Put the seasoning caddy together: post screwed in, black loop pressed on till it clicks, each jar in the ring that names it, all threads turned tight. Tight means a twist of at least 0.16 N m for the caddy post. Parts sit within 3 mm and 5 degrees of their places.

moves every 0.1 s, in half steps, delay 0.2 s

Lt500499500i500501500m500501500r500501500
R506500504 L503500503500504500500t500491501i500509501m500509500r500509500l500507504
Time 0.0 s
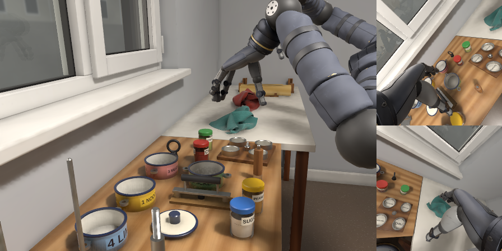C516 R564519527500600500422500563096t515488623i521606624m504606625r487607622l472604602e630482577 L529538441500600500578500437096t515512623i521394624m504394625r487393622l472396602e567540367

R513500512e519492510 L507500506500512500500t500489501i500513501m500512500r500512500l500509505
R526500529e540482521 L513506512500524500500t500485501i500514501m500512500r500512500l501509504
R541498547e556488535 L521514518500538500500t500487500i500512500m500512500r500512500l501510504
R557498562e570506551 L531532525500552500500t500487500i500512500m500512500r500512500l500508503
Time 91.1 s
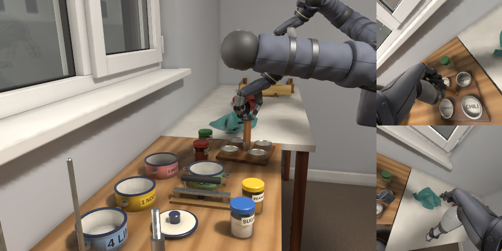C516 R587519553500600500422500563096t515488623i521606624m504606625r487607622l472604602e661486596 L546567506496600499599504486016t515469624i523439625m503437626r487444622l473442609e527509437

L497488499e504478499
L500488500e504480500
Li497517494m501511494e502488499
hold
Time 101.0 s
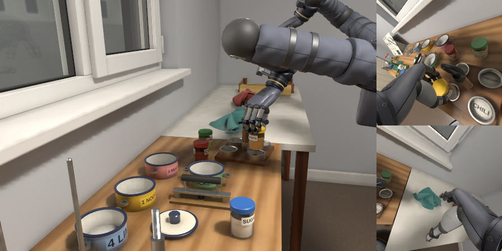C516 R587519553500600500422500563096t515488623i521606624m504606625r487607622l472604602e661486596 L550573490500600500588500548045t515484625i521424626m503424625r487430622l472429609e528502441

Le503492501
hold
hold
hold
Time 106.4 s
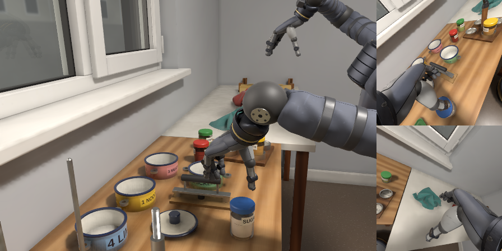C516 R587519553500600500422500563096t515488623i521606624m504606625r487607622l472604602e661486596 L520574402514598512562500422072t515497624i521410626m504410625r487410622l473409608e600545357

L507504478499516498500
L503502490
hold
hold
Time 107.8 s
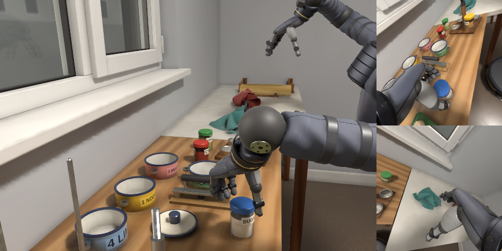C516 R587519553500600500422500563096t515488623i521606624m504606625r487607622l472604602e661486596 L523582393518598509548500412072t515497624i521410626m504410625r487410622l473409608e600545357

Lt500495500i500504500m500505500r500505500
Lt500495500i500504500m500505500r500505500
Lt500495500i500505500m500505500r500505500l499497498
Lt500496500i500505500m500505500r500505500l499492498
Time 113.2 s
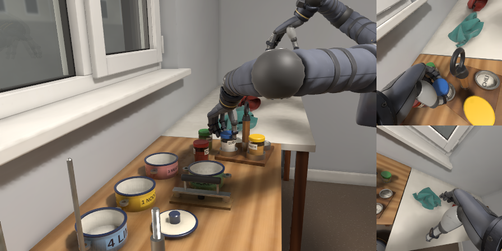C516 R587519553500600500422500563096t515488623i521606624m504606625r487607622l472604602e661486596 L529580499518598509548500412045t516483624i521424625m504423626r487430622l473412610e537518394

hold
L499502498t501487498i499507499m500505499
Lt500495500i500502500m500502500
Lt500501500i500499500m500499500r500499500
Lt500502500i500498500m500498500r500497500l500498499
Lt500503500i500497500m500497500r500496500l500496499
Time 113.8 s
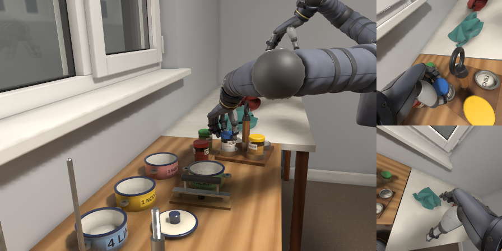C516 R587519553500600500422500563096t515488623i521606624m504606625r487607622l472604602e661486596 L529580499517598510548500412046t516484625i522423625m504422626r487430622l473412610e537518394

L500500500t500504500i500496500m500496500r500495500l500495498
Lt499511500i500488500m500489500r500483500l499489496
Lt499510500i499489500r500483500l500492497
Li499493500l499493497
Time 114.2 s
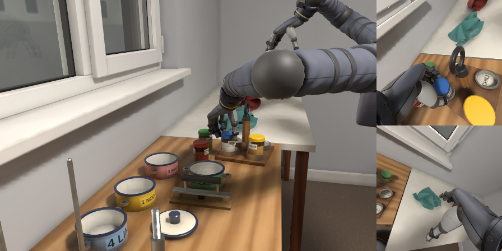C516 R587519553500600500422500563096t515488623i521606624m504606625r487607622l472604602e661486596 L529581499518598509548500412054t516488625i522419626m504418626r487425622l473410609e537518394

Ll500499499
Ll500502501
Ll500503501
L500498500l499502501
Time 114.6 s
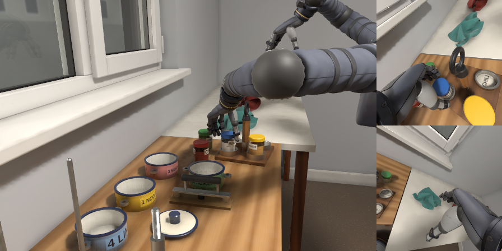C516 R587519553500600500422500563096t515488623i521606624m504606625r487607622l472604602e661486596 L529580499518598509548500412072t515496625i521410626m504410626r487409622l473405607e537518394

L498488501
L495476504500504500500
L485464516500512500500
L473462531500524500500
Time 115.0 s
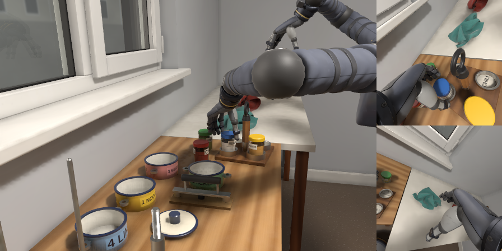C516 R587519553500600500422500563096t515488623i521606624m504606625r487607622l472604602e661486596 L528579499518598509548500412072t515497625i521410626m504410626r487409622l472407608e537518394

L457476550500536500500
L445494565500546500500
L443508566500548500500
L449514559500542500500e473514589
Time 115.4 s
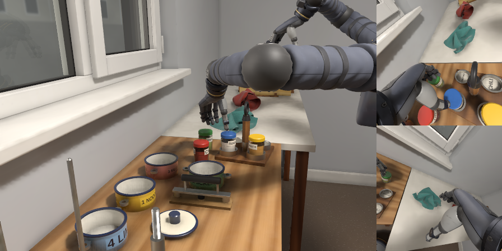C516 R587518553500600500422500563096t515488623i521606624m504606625r487607622l472604602e661486596 L521572507519598505528500404072t515497625i521410626m504410626r487409622l472408608e534515401

L466514540501530502500e483512568
L481510524501518502500e491510544
L491504510501508502500e497506516
L496500501e500500504
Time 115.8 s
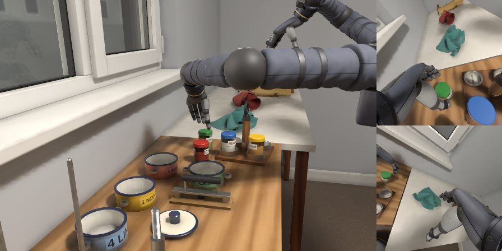C516 R587519553500600500422500563096t515488623i521606624m504606625r487607622l472604602e661486596 L512575518520598499500499400072t515497625i521410626m504410626r487409622l472408608e527518420

hold
hold
hold
hold
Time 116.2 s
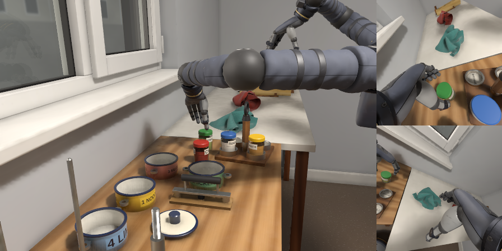C516 R587519553500600500422500563096t515488623i521606624m504606625r487607622l472604602e661487596 L511576519520598499498499400072t515497625i521410626m504410626r487409622l472408608e527519422

L500508500502500499500
L502514499
L501522497
L499526498
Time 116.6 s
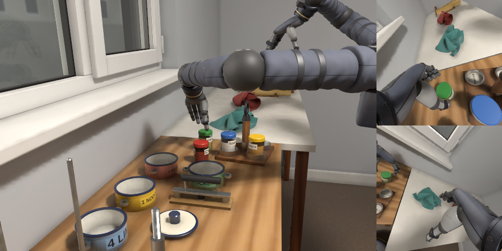C516 R587519553500600500422500563096t515488623i521606624m504606625r487607622l472604602e661487596 L511577519520598500498500400072t515497625i521410626m504410626r487409622l472408608e527519422

L500526500
L500522500t500497500i500503500m500504500r500503500l501504501
L500516500t500496500i500504500m500505500r500504500l501505501
L500510500r500504500l500505501
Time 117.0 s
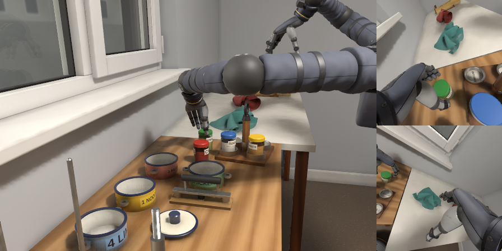C516 R587519553500600500422500563096t515488623i521606624m504606625r487607622l472604602e661487596 L511582519520598500498500400072t515497625i521410626m504410626r487409622l472408608e527521422

Lt500496500i500504500m500505500r500504500l500505500
Li500504500m500505500r500504500l500505500
Lt500496500i500504500m500505500r500504500l500504500
Lt500496500i500504500m500505500r500505500l500505500
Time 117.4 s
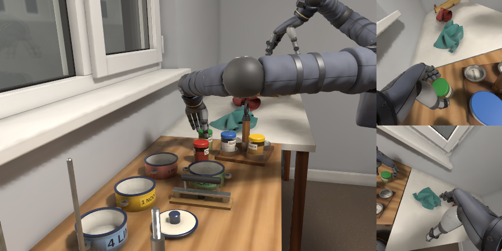C516 R587519553500600500422500563096t515488623i521606624m504606625r487607622l472604602e661487596 L511584519520598500498500400062t515492625i521415626m504416626r487414622l473415609e527523422

Lt500496500i500505500m500506500r500505500l500504500
Lt500496500i500505500m500506500r500505500l500504500
Lt500496500i500505500m500501500r500505500l500504500
Lt500496500i500505500r500505500l500504500
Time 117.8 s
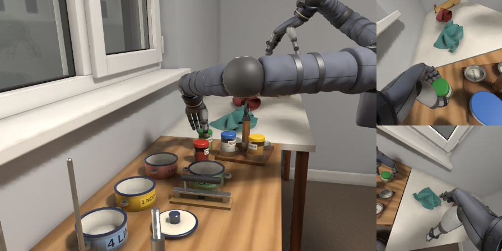C516 R587519553500600500422500563096t515488623i521606624m504606625r487607622l472604602e661487596 L511584519520598500498500400052t515488625i521420626m504422626r487420622l473421609e527523422

Lt500501500i500506500r500506500l500504500
Lt500498499i500502499m500502499r500506500l500504500
L502498499t500491499i500505499m500504499
L502488499t501482498i500507499m500506499
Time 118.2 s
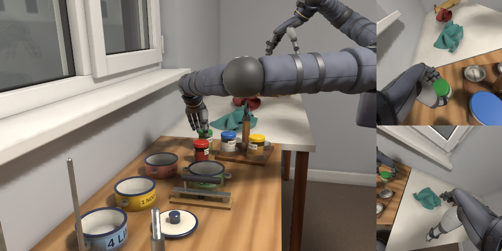C516 R587519553500600500422500563096t515488623i521606624m504606625r487607622l472604602e661487596 L511584519520598500498500400049t515487625i521424626m504422626r488426622l473426609e527523422

L500474500t501481498i500508499
L500452500t501482497i500510498m500507498r500501500l500501500
L501432502500502500500i500512498m501509498r500502500l500502500e501470497
L503424501e501466497
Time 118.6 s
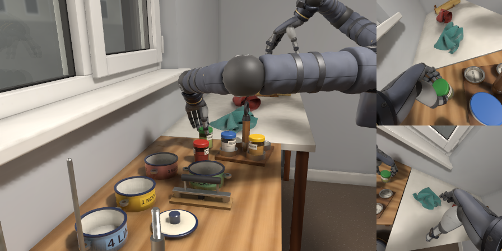C516 R587519553500600500422500563096t515488623i521606624m504606625r487607622l472604602e661487596 L511580519520598500498500400045t515484625i521424626m504423626r488430622l473428609e527522422

L509428501500504500500e501468502
L528448500500512500500
L548468503500520500500
L569494507500528500500
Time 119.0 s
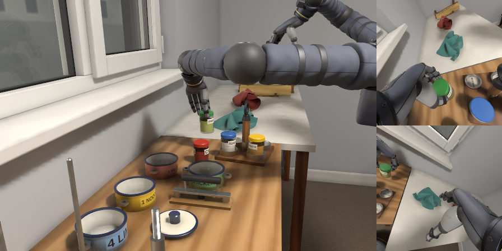C516 R587519553500600500422500563096t515488623i521606624m504606625r487607622l472604602e661486596 L513565519520598499495500400045t515485624i522425625m504424625r488431622l473430609e527515421

L586516507500534500500
L584534507500534500500
L572544505500530500500
L551538505499520498500t502481497i499510498m500507498e497510516
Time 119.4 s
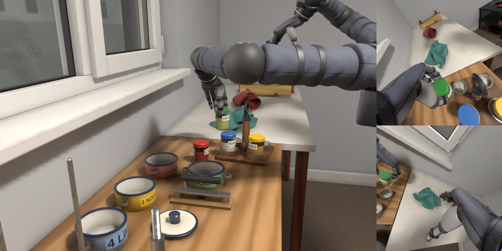C516 R587519553500600500422500563096t515488623i521606624m504606625r487607622l472604602e661486596 L529565520519598495473500404045t515485624i522425625m504424625r488432622l473430609e527515422

L530526502499512498500
L513512501
L504502500
L500498500
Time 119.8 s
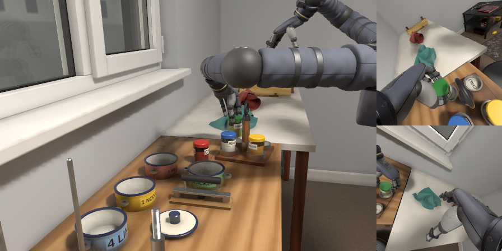C516 R587519553500600500422500563096t515488623i521606624m504606625r487607622l472604602e661486596 L538573521518598492460500408045t516485624i521425625m504424625r488432622l473430609e527518425

hold
hold
L502504499
L504512500
L503518501
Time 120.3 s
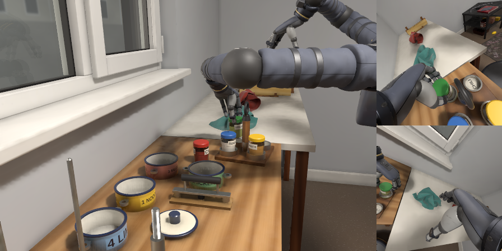C516 R587519553500600500422500563096t515488623i521606624m504606625r487607622l472604602e661486596 L538573521518598492460500408045t516485624i521425625m504424625r488432622l473430609e527518426

L500520500
L500520500
L502520499
L502514499
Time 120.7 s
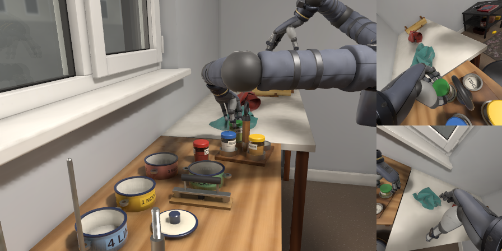C516 R587519553500600500422500563096t515488623i521606624m504606625r487607622l472604602e661486596 L539577521518598492460500408045t516485624i521425625m504424625r488432622l473430609e526520426

L500510500
hold
hold
hold
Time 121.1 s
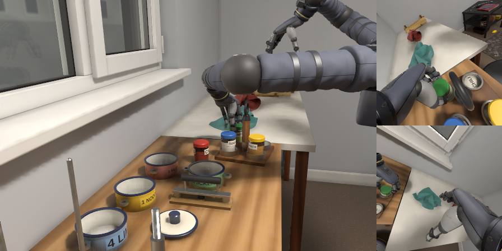C516 R587519553500600500422500563096t515488623i521606624m504606625r487607622l472604602e661486596 L539580521519598492460500408045t516485625i521425625m504425625r488432622l473430609e526521426

L500502500t500486498i499508499m500505499
Lt500495500i500503500m500502500
Lt500501500i500499500m500499500r500499500l500499500
Lt500502500i500498500m500498500r500497500l500497500
Lt500503500i500497500m500496500r500496500l500496500
Lt500504500i500496500m500496500r500495500l500495500
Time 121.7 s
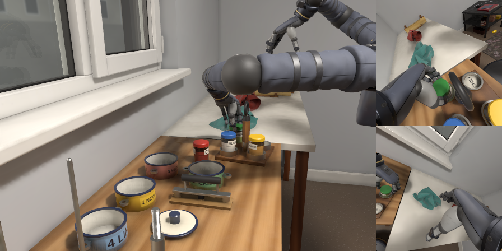C516 R587519553500600500422500563096t515488623i521606624m504606625r487607622l472604602e661486596 L539580521518598492460500408047t517486625i521424626m504424626r488431622l473429609e526522426

Lt499510500i500487500m500489500r500481500l500483500
Lm500489500r500483500
Lr500486499
Lt499502500l500495499
